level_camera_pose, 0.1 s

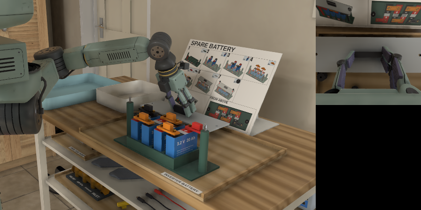R 88 395 1188, 32 90 30, 68 0 -73, 69. Base. Camera 471, 1 31 95, 100 -2 0
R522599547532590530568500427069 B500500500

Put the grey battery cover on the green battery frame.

R520589539532590530568500427058
